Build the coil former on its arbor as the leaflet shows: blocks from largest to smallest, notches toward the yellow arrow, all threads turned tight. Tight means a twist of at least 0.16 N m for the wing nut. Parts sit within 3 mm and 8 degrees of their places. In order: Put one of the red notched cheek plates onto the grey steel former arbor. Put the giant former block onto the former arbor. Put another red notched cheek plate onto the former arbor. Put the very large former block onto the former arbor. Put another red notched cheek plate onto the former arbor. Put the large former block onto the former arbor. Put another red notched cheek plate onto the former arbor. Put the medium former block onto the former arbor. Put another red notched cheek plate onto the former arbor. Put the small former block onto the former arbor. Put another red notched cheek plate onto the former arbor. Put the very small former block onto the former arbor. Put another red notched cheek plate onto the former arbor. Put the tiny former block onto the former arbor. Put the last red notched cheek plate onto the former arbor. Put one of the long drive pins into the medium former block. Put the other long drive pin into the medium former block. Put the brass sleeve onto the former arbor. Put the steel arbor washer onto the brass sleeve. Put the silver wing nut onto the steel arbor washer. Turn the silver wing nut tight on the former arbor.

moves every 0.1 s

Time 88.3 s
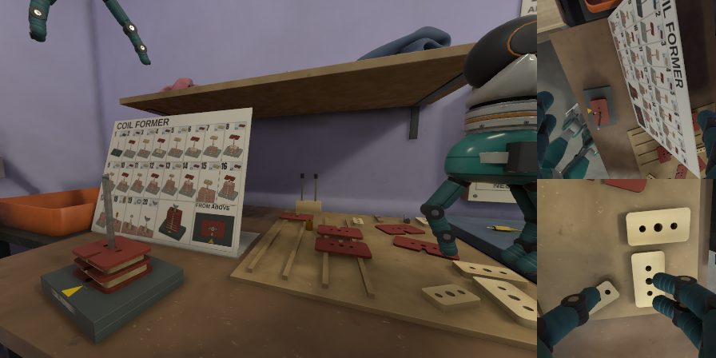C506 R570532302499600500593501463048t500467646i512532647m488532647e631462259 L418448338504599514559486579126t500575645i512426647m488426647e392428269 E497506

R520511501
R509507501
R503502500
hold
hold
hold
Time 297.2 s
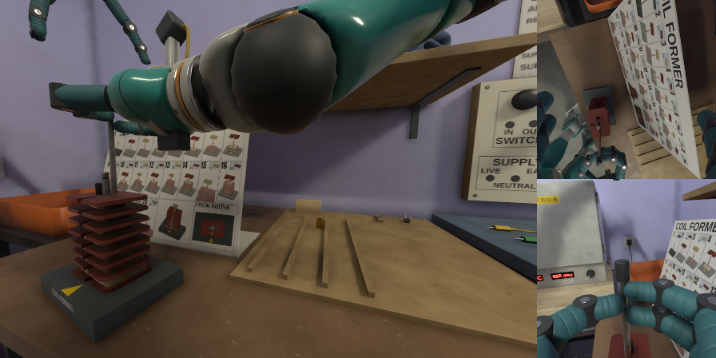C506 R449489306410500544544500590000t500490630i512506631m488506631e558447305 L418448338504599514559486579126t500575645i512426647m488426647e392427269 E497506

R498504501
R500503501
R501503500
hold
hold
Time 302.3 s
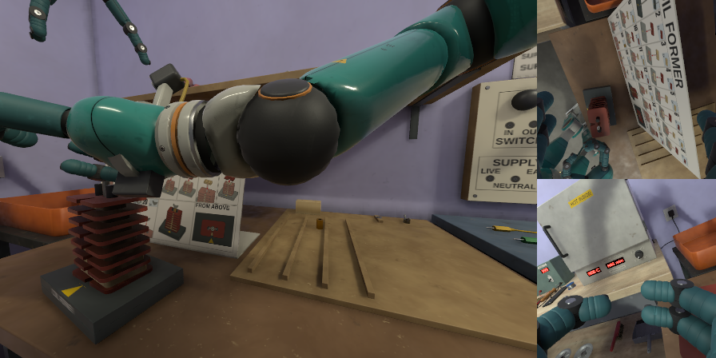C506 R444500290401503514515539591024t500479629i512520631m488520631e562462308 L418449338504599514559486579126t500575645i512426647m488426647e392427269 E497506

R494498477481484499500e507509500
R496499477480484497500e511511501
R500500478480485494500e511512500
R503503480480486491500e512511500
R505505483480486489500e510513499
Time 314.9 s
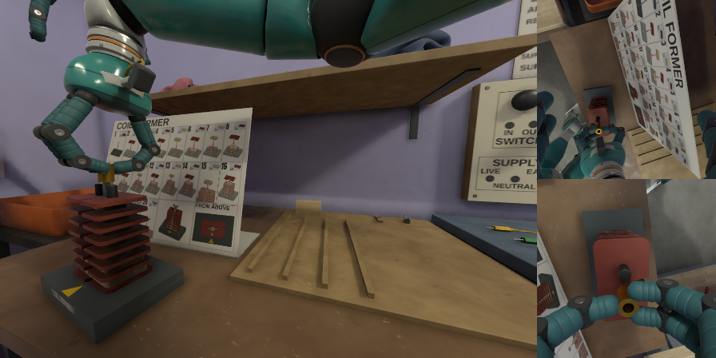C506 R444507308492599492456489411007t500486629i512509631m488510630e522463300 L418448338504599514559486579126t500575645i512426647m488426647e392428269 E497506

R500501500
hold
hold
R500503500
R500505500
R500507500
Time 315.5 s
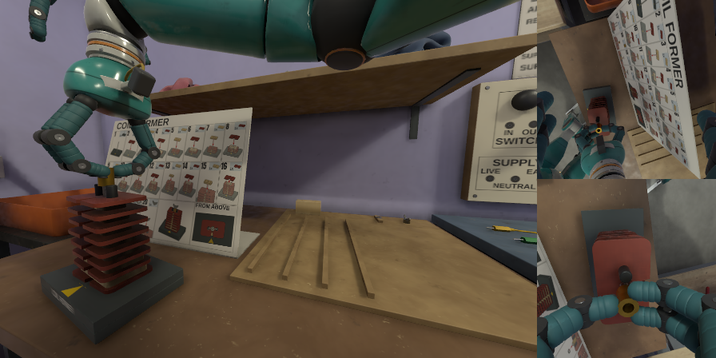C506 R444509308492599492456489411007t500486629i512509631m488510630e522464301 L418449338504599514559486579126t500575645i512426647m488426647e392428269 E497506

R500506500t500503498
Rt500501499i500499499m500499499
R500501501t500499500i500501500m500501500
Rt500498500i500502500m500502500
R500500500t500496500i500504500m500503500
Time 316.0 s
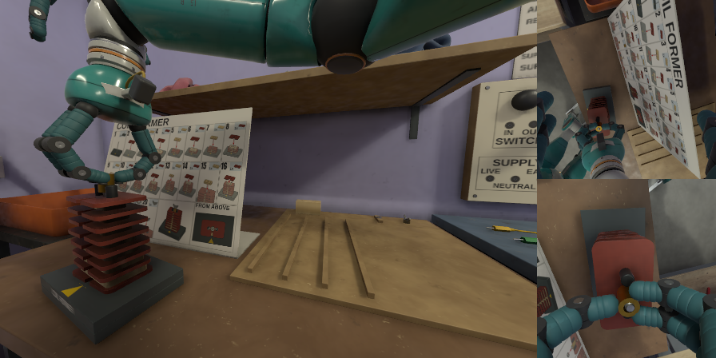C506 R444510308492599492456489411009t500485629i512511631m488512631e522465301 L418448338504599514559486579126t500575645i512426647m488426647e392428269 E497506

Rt500495500i500504500m500504500
Rt500493501i500511500m500510500
Rt500495500i500509500m500508500
Ri500506500
hold
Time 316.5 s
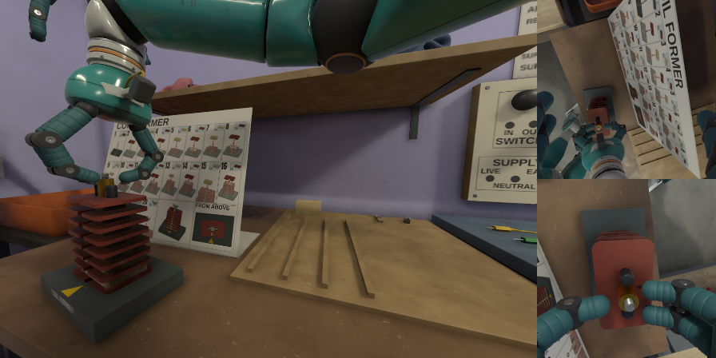C506 R444510308492599492456489411026t500478629i512521631m488521631e522464301 L418449338504599514559486579126t500575645i512426647m488426647e392427269 E497506

hold
hold
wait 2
R501492500t500502500i500499500m500499500
R505484499t500505499i500497499m500497499
R520480494t500502500i500499500m500499500
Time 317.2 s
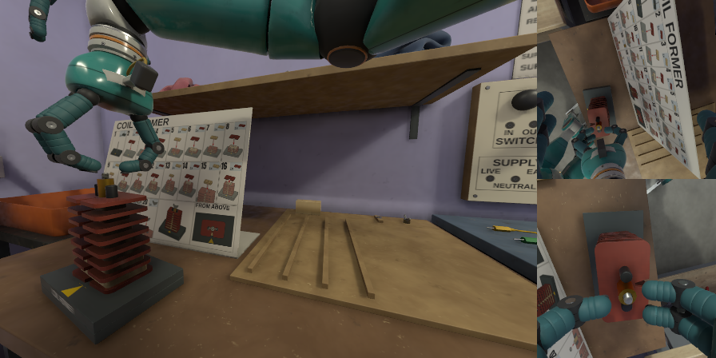C506 R446506308492599492456489411023t500480629i512520630m488520630e523463301 L418449338504599514559486579126t500575645i512426647m488426647e392427269 E497506

R536484490t500503499i500497499m500498499
R548493493500499500500t500498501i500500501m500500501
R552504499t500501500i500498500m500498500
R551516507500499499500t500499501i500500501m500499500
R548525514501498498500i500500499
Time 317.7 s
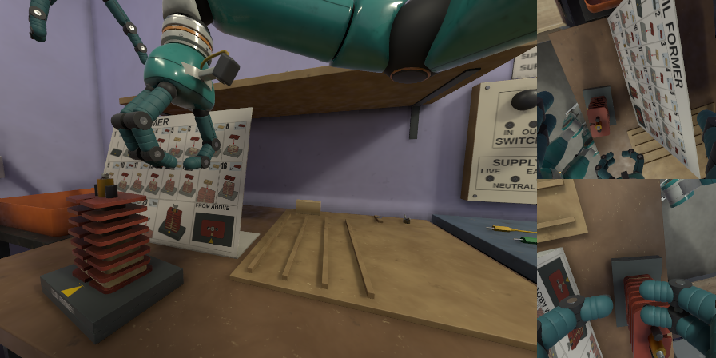C506 R471507307492599493457490410021t500480629i512519631m488519630e547464308 L418449338504599514559486579126t500575645i512426647m488426647e392428269 E497506

R546529517501498498500i500501500
R545530518501498499500
R544530518501498499500
R545530519
R546528519501498498500
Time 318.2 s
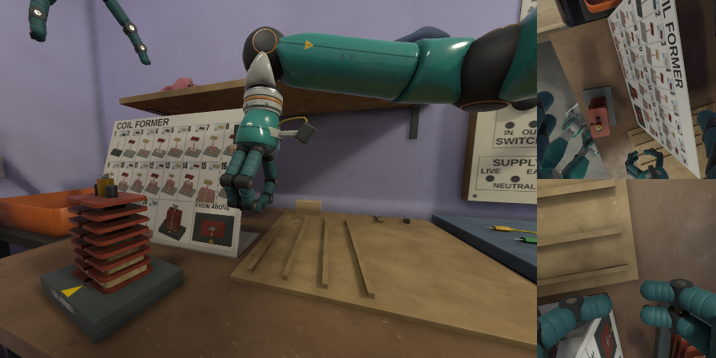C506 R494522316494600494460492409022t500480630i512519631m488519630e571474308 L418449338504599514559486579126t500575645i512426647m488426647e392428269 E497506

R546526519502498498500
R547523519502498499500
R549520519501498499500
R550516520501498499500
R551512521501498499500
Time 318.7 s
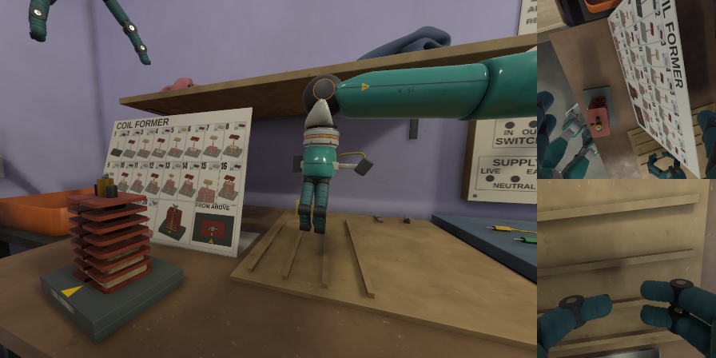C506 R520534326496600496464495407022t500480630i512519631m488519630e592479301 L418448338504599514559486579126t500575645i512426647m488426647e392428269 E497506

R551509521502499499500
R552506521502499499500
R552503521502498499500
R552501521501498498500
R552500522501498498500
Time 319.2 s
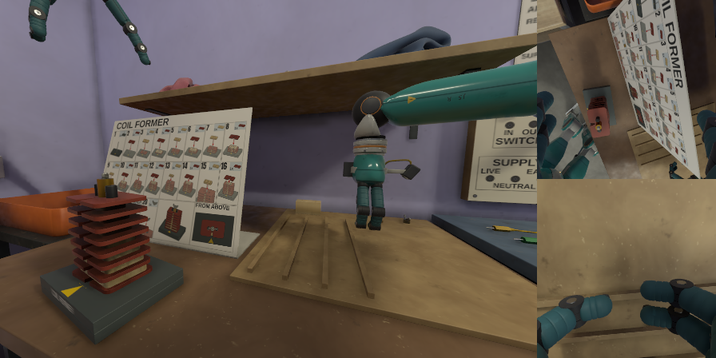C506 R551536339498600498467498406022t500480630i512519631m488519630e608477291 L418448338504599514559486579126t500575645i512426647m488426647e392428269 E497506

R550500523501498499500
R546500528502498499500
R541501534
R533502541
R525503545
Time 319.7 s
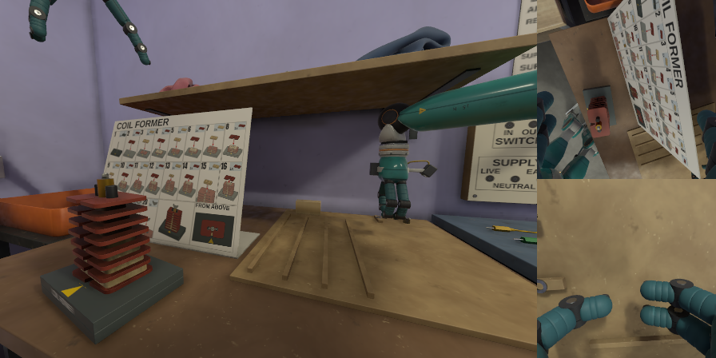C506 R574537357499600499469499405022t500480630i512519631m488519630e609477290 L418448338504599514559486579126t500575645i512426647m488426647e392428269 E497506

R518503545
R514503544501500500500
R510503536
R507502526
R503501515
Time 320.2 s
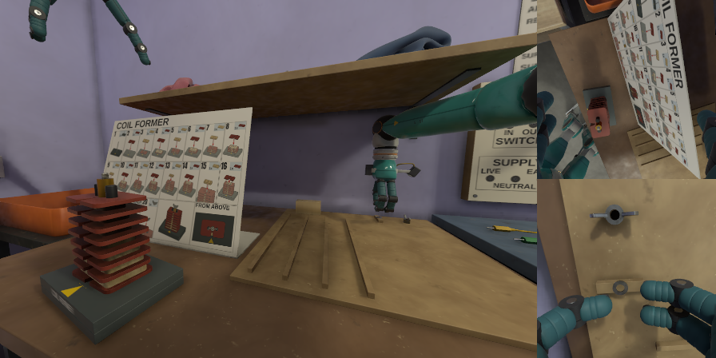C506 R581538376499600499469499405022t500480630i512519631m488519630e592479301 L418449338504599514559486579126t500575645i512426647m488426647e392427269 E497506

hold
hold
hold
R498506501
R495512502
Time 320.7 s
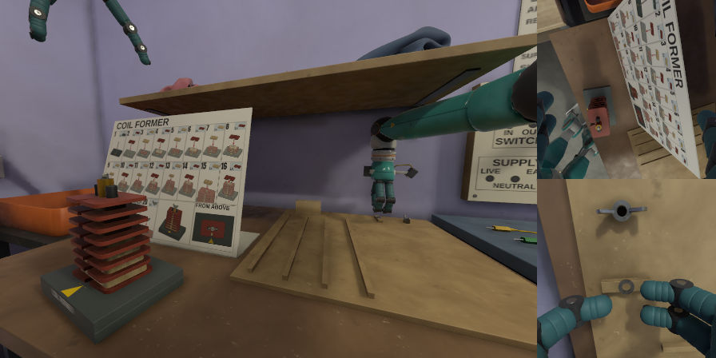C506 R581539376500600500469500405022t500480630i512519631m488519630e589479302 L418448338504599514560486579126t500575645i512426647m488426647e392427269 E497506

R495513502
R497511501
R499509500
R500508500
hold
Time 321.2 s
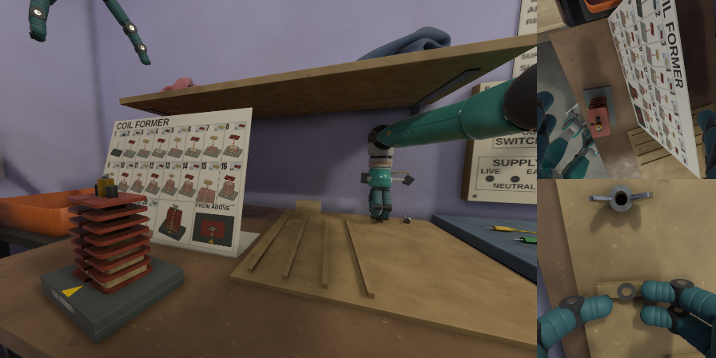C506 R579544377500600500469500405022t500480629i512519630m488519630e587482303 L418448338504599514559486579126t500575645i512426647m488426647e392428269 E497506

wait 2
R500503500t500505500i500496500m500495500
R500502500
Ri500496501
R500501500t500503501i500496501m500495500
Ri500496501m500495500
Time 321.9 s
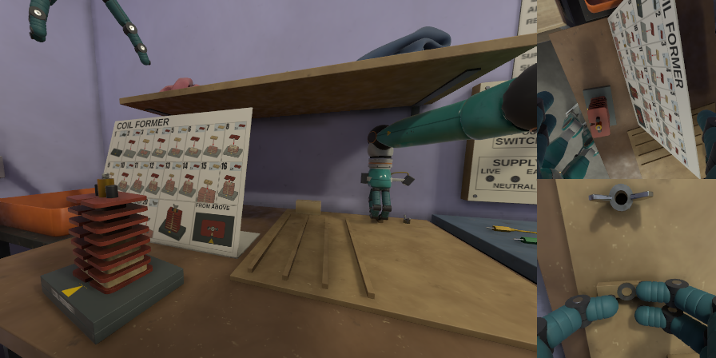C506 R579544377500600500469500405012t500485629i512515630m488513630e587482303 L418449338504599514559486579126t500575645i512426647m488426647e392428269 E497506

Rt500503500i500496500m500495500
R500501500t500503500i500495500m500495500
Rt500503500m500495500
Rt500499500i500501500m500495500
Rt500501499i500499499m500500499
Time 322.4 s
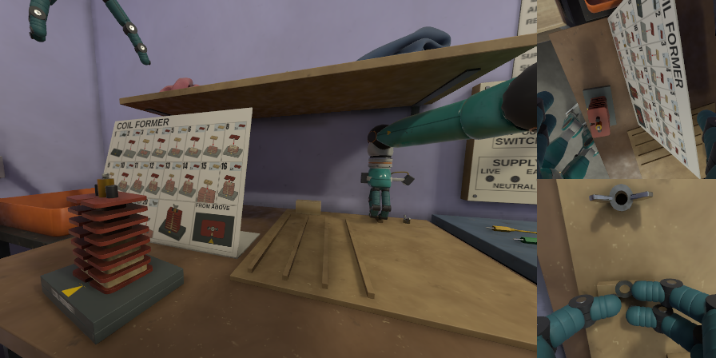C506 R579544377500600500469500405005t500487630i512512631m488506631e587482303 L418448338504599514559486579126t500575645i512426647m488426647e392428269 E497506

Rt500502498i500497499m500500499
R500498500t500504499i500496499m500500499
R500494500t500503499
R500490500
R500489500t500501500i500499500m500499500
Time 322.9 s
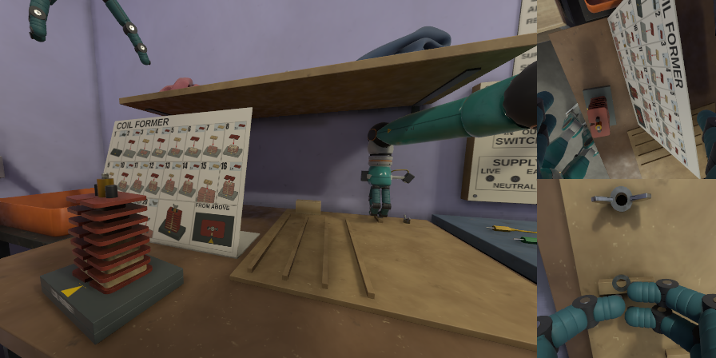C506 R579542377500600500469500405000t500490628i512509629m488506630e588481303 L418448338504599514559486579126t500575645i512426647m488426647e392427269 E497506

R500488500t500503502i500497501m500498501
R500488500i500497501
R500492500t500504501i500496501m500499501
R500497500t500501499i500499500m500499500
Rt500503498i500498499m500497499
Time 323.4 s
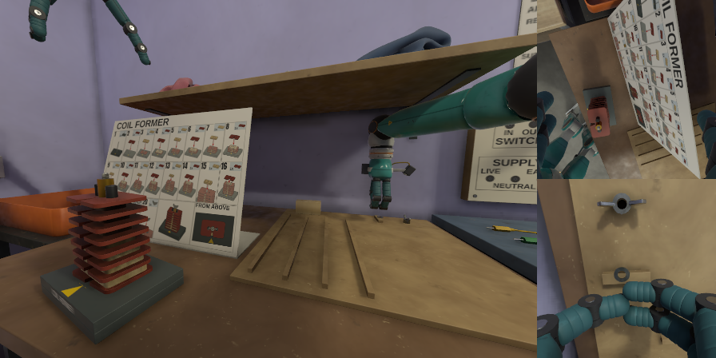C506 R579537377500600500469500405000t500493629i512505630m488504631e588478303 L418448338504599514560486579126t500575645i512426647m488426647e392428269 E497506

Rm500497498
Ri500498499
Rt500501500i500499500m500499500
R502501501500497500500t500497500i500503500m500503500
R504502501500493500500t500491502i500509501m500510501
R505502502500492500500t500488501i500513501m500510500
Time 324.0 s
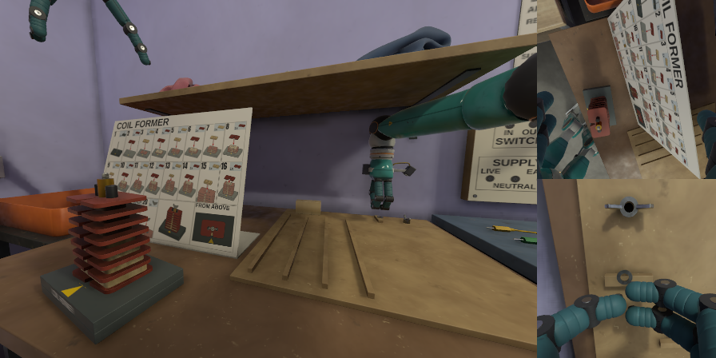C506 R580537377500600500475500403003t500489630i512510630m488508631e588478303 L418449338504599514560486579126t500575645i512426647m488426647e392427269 E497506

R505502502500493500500t500489500m500512500
R503501501500495500500
hold
hold
R500501500
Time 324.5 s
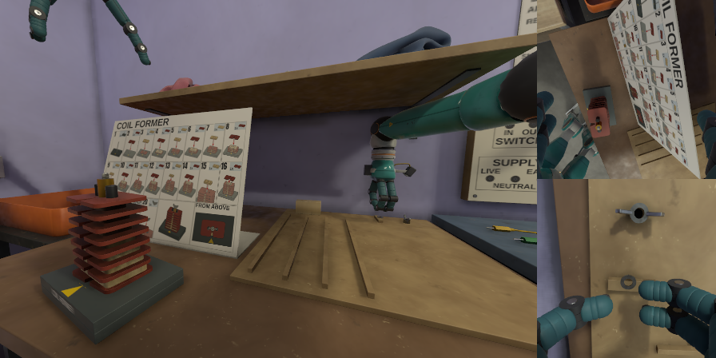C506 R581538378500600500481500402021t500480629i512518631m488518630e586479303 L418448338504599514559486579126t500575645i512426647m488426647e392427269 E497506

R500506500
R500511500t500501500
R500513500
R500511500
R500508500
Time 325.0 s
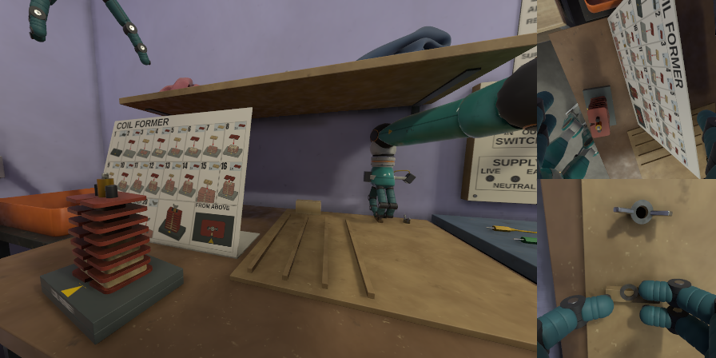C506 R581543378500600500481500402020t500481629i512518631m488518630e586481303 L418449338504599514559486579126t500575645i512426647m488426647e392427269 E497506

R500506500
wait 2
R500501500t500499501
R500500500
R499499499
R498499499
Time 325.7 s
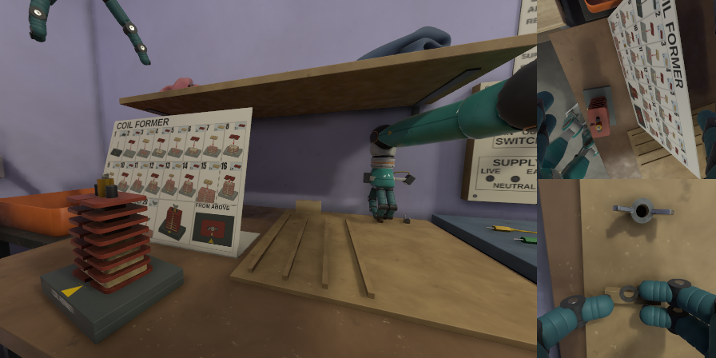C506 R581543378500600500481500402020t500481630i512518631m488518630e586481303 L418449338504599514559486579126t500575645i512426647m488426647e392428269 E497506

R499501499
R499502500
hold
hold
Rt500504500i500495499m500496500
Rt500505500i500494499m500495500
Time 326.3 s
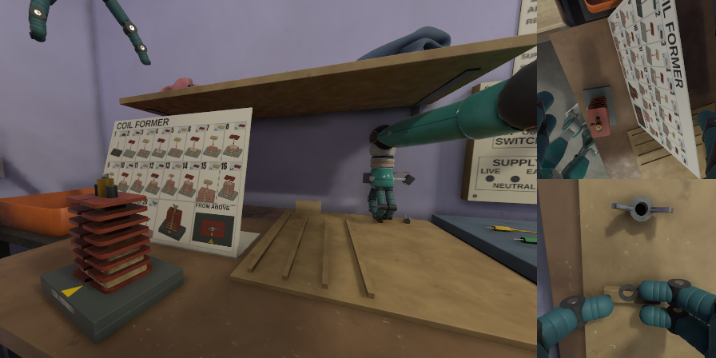C506 R581544378500600500481500402019t500481629i512517631m488518630e586481303 L418449338504599514559486579126t500575645i512426647m488426647e392428269 E497506

hold
Rt500503500i500495500m500495500
Rt500502501i500495500m500495500
Rt500503501i500495500m500495500
Rt500498500i500499499m500495500
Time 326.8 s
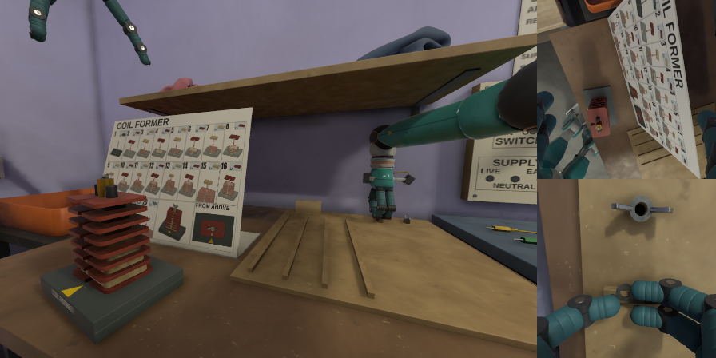C506 R581544378500600500481500402008t500486629i512512631m488510630e586481303 L418448338504599514559486579126t500575645i512426647m488426647e392428269 E497506

Rt500498500i500500499m500495500
Rt500499500i500499499m500498500
Rt500502500i500497499m500500499
Rt500504500i500496499m500500499
Rt500503499
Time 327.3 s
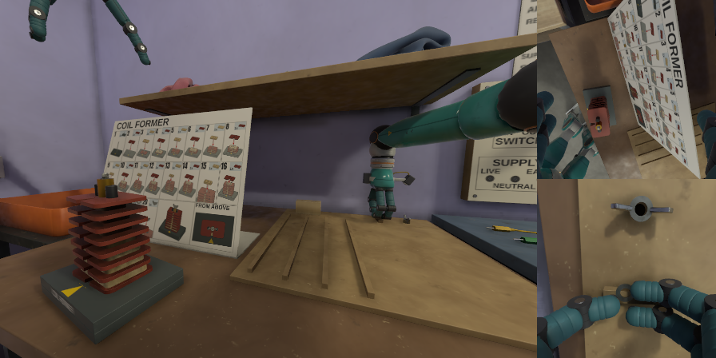C506 R581544378500600500481500402006t500486629i512511631m488506630e586482303 L418448338504599514559486579126t500575645i512426647m488426647e392428269 E497506

Rt500503499i500495498
Rt500503499m500499500
hold
hold
R500500500
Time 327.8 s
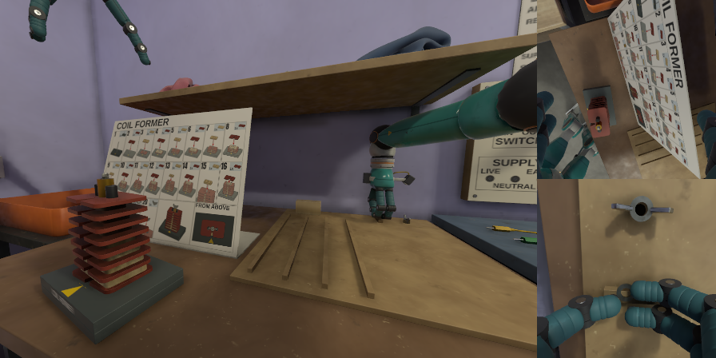C506 R581544378500600500481500402005t500487629i512511631m488506630e586481303 L418448338504599514559486579126t500575645i512426647m488426647e392428269 E497506

hold
R500499500
R500497500i500496498
R500496500t500502499m500501500
R500496500
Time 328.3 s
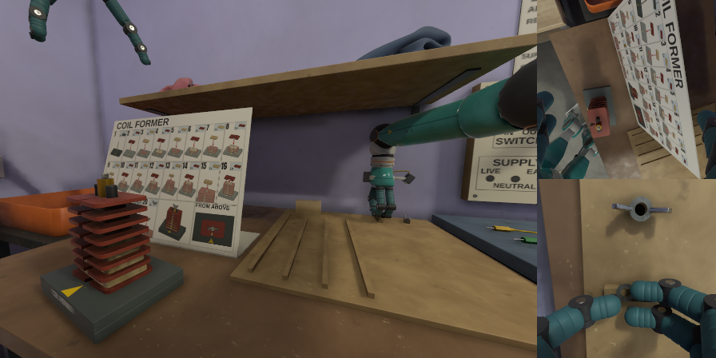C506 R581543378500600500481500402005t500487630i512511631m488506630e586481303 L418448338504599514559486579126t500575645i512426647m488426647e392427269 E497506

R500494500
R500491500i500496499
R500490500
R500491500
R500494500
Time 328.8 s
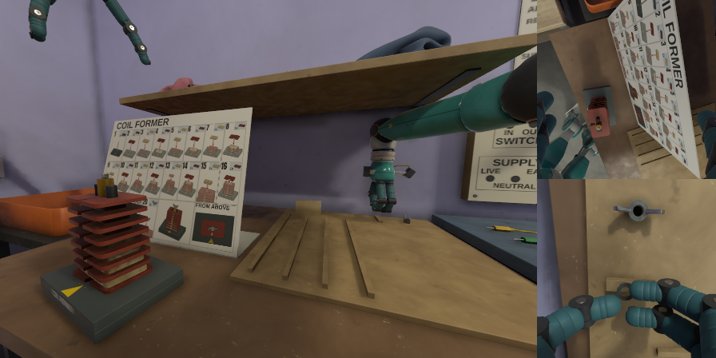C506 R581538378500600500481500402005t500487630i512511632m488506630e587479303 L418448338504599514559486579126t500575645i512426647m488426647e392427269 E497506

Rt500503499
hold
hold
R498499493
R495497484
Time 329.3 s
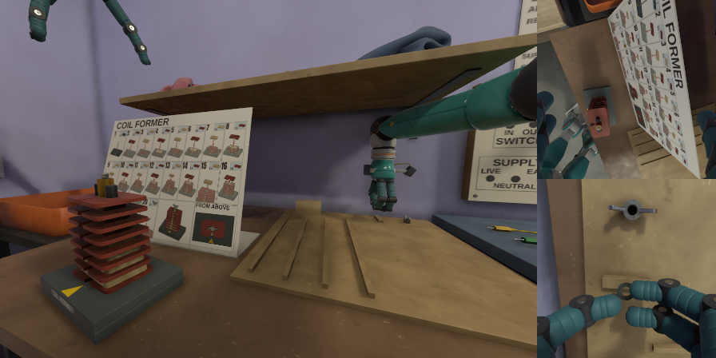C506 R580538376500600500481500402004t500487630i512511632m488506630e589479302 L418449338504599514559486579126t500575645i512426647m488426647e392427269 E497506

R492496473
R489496465
R487497461500500500500
R484497459
R480497458499501500500m500499500
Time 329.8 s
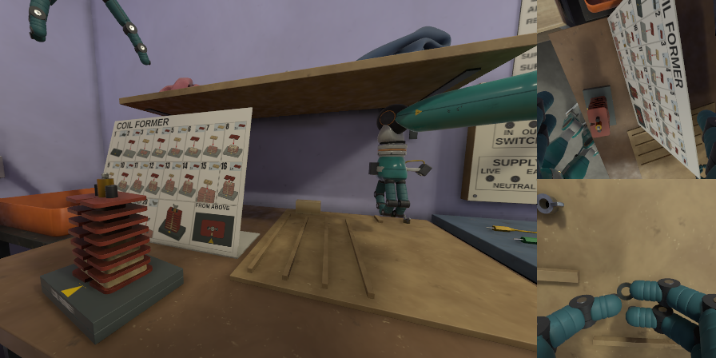C506 R573536356500600501481501402004t500487630i512511632m488506630e608477291 L418449338504599514559486579126t500575645i512426647m488426647e392428269 E497506

R477497459t500503498i500496497
R473497461499502500500i500495497
R470497462499503500500t500504497m500499499
R467495464t500504498m500499500
R465494466499502501500
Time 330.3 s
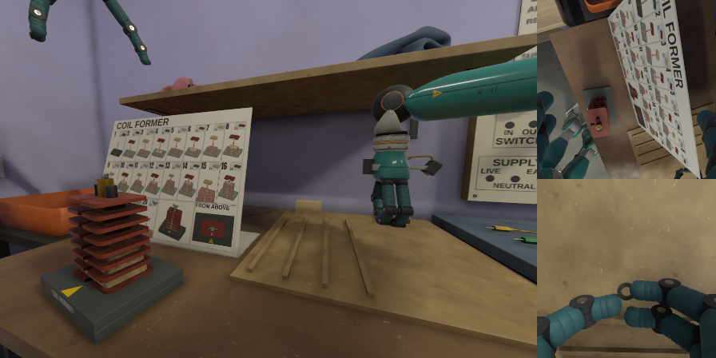C506 R557534335500600501477501403004t500487630i512511632m488505629e614476286 L418449338504599514559486579126t500575645i512426647m488426647e392427269 E497506

R462493470499503501500
R460491473499503500500t500503498i500495498
R458489477499503500500m500501500
R457487481499503500500e474497520
R456485485499503500500
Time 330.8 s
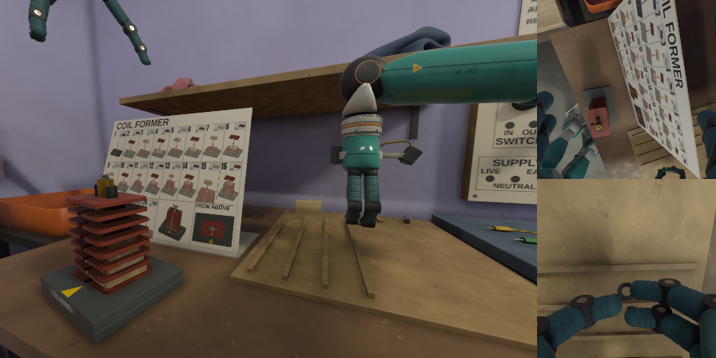C506 R534528322500600500471500404004t500488630i512511632m488506630e605476293 L418448338504599514560486579126t500575645i512426647m488426647e392428269 E497506

R455484488500503500500
R454484489500503500500
R454483490499503501500
R455483490499503501500
R455483490500503500500
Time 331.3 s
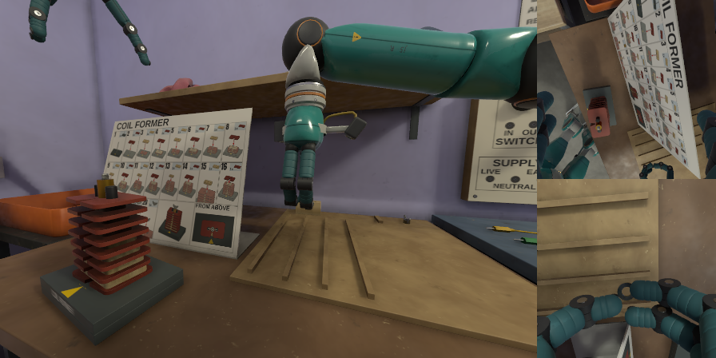C506 R510520317500600500466500406004t500488630i512511632m488506630e585474304 L418449338504599514559486579126t500575645i512426647m488426647e392428269 E497506

R455483490500503500500
R454483490500503500500
R455483489500503500500e457481506
R455483489500503500500e458473502
R455483490500503501500
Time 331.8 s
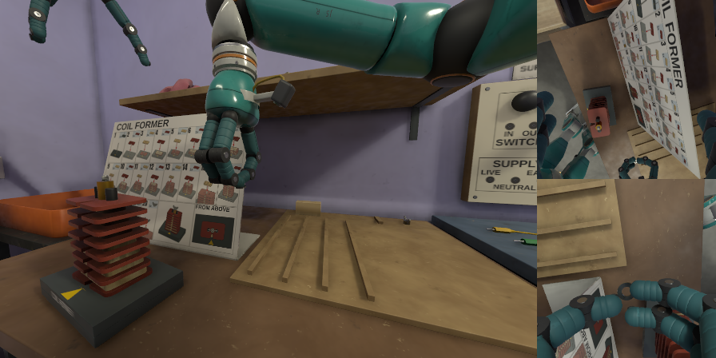C506 R485511311500600500460500408004t500488630i512511632m488506630e561465308 L418449338504599514560486579126t500575645i512426647m488426647e392428269 E497506

R455484490499503501500
R455485492499503500500
R454487494500503500500
R458491497500503501500
R464495500
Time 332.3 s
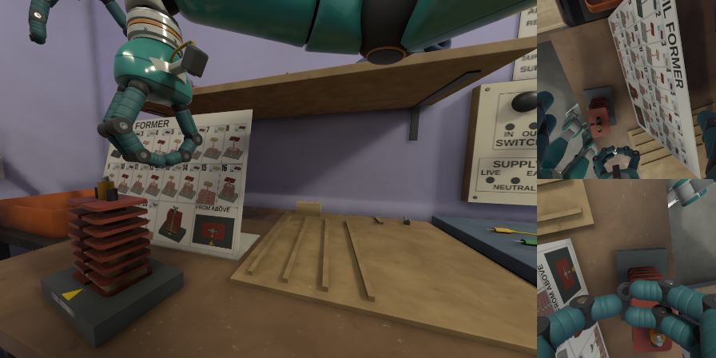C506 R462503310500600499455499411004t500488630i512511632m488506630e537458306 L419449340504599514560486579126t500575645i512426647m488426647e393427271 E497506

R468498504
R469500505
R470501506
R470503508
R474503507
